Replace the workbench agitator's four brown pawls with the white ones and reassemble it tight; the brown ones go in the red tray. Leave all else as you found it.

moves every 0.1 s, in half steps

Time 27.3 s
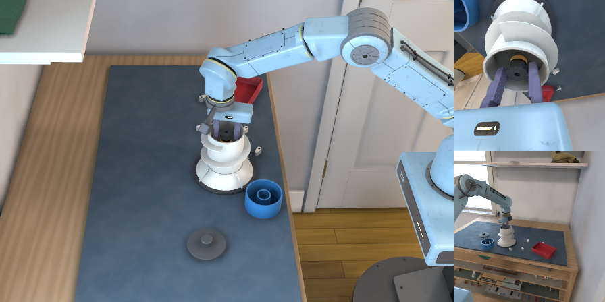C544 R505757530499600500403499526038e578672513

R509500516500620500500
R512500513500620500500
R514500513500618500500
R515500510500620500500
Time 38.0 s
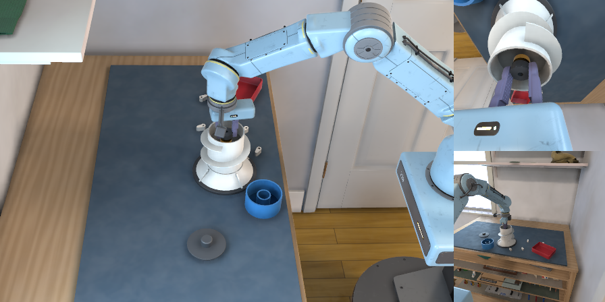C544 R506756528500600500404500471027e579671517

R508498490500380500500
R509498494500380500500
R511498495500380500500
R512498497500382500500
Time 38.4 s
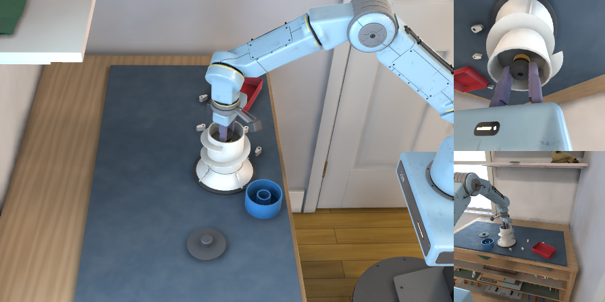C544 R509756526500600500463500407027e581669523

R511498501500386500500
R511498503500386500500
R510498506500384500500
R508498508500386500500e508500544
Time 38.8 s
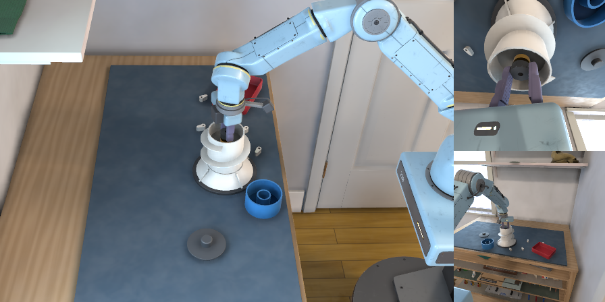C544 R511756526500600500546501411027e583667531

R506498509500390500500
R505498509500392500500
R503498512500390500500
R501496512500392500500
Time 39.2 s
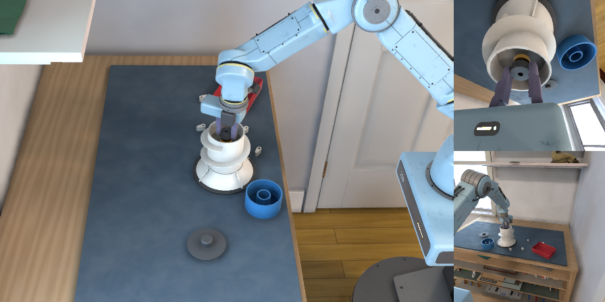C544 R513756529499600500596501474027e585668539

R499496511500394500500
R497496511500394500500
R494496510500398500500
R492496508500398500500
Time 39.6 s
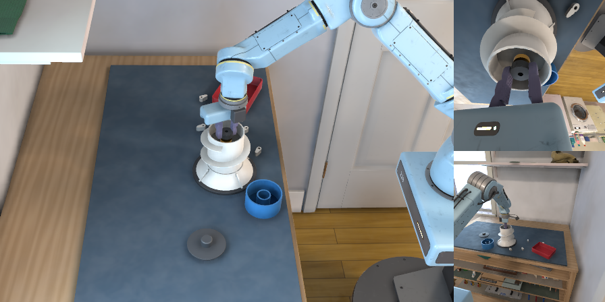C544 R512756531499600500587500549027e585670546

R493496506500410500500
R493496504500430500500
R496496501502458499500
R498496501500484500500
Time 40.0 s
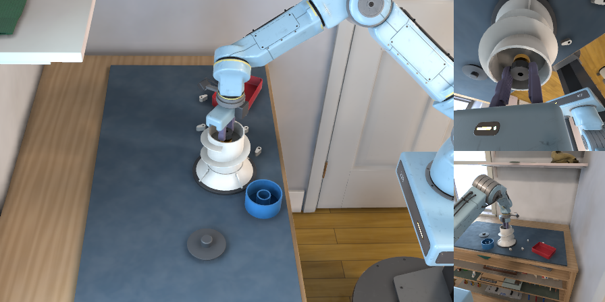C544 R511756532499600500550500586027e584673549

hold
hold
R502496499500500500511
hold
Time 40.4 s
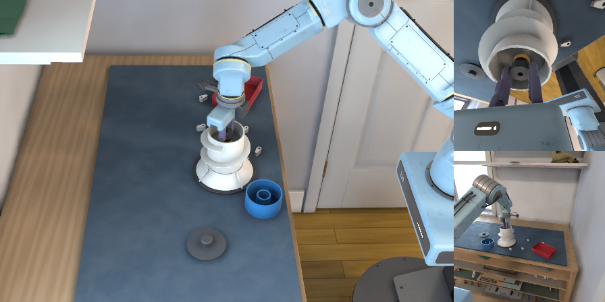C544 R511755532499600500549500587032e584673550

hold
hold
R502502499500510500500
R506504500500534500500
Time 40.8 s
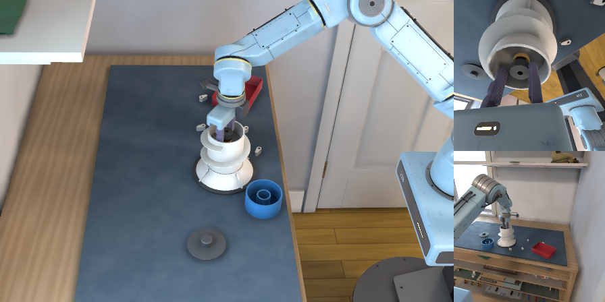C544 R511755532499600500554500584038e584673549

R510506499500558500500
R511504495500580500500e505488486
R510502491500596500500e503486481
R507500486500600500500e501486473
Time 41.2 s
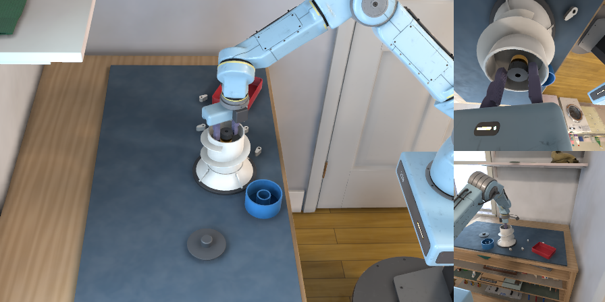C544 R513756531499600500593500537038e585670546

R504498484500602500500
R502500483500606500500
R498500484500608500500
R496500485500610500500
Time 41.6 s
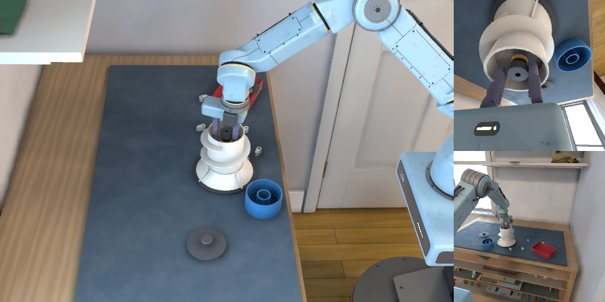C544 R514756527500600500592500460038e585667539

R492500486500610500500
R488500487500610500500
R485500490500612500500
R483500492500614500500
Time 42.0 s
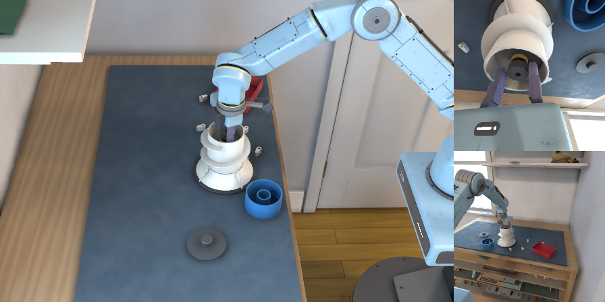C544 R511756525499600500532500405038e583667530

R482500496500616500500
R482500501500620500500
R483500505499620498500
R484500509499618498500e487512475
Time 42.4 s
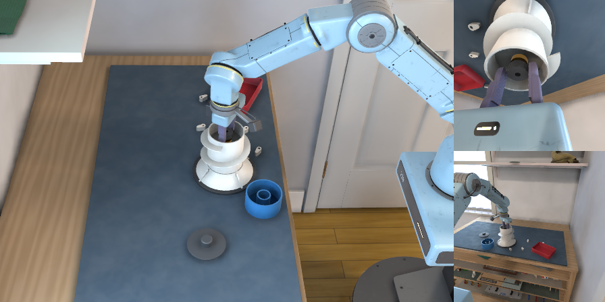C544 R507756525500600500446500416038e581669522

R486500510500620500500e489512476
R489500513500618500500e491510473
R492500517500620500500e491510473
R497500519500620500500
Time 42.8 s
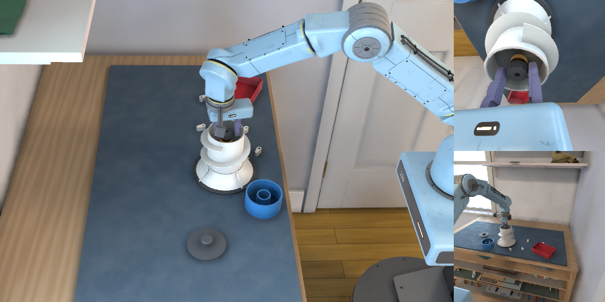C544 R505756528500600500401500489038e579671517

R501500518500620500500
R505500517500620500500
R509502516500620500500
R512500515500620500500
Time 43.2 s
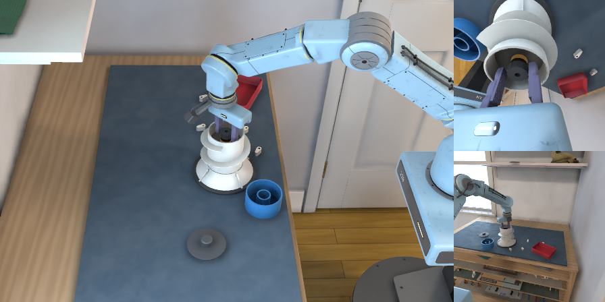C544 R506756532500600500429500571038e578673510

R515500510500620500500
R517500508500620500500
R518500504500618500500
R516500500500614500500
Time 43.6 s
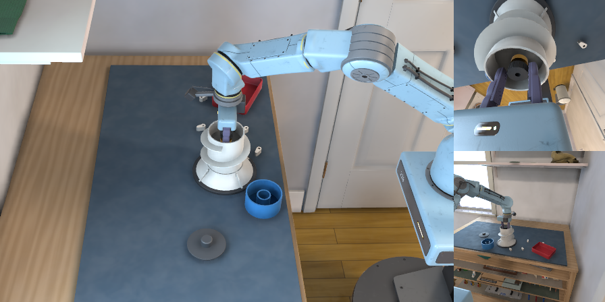C544 R510756533500600500511500599038e578674502

R511500495500592500500
R506500490500564500461
R502500493500534500500
hold
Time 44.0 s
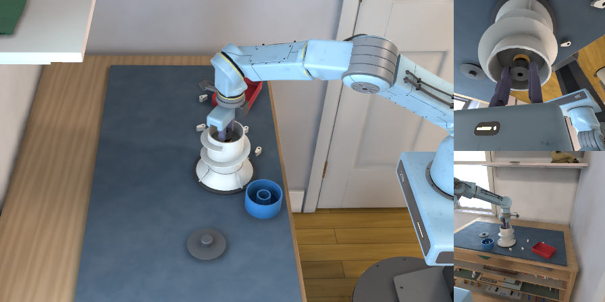C544 R511756532500600500550500587028e578676495

hold
hold
hold
hold
hold
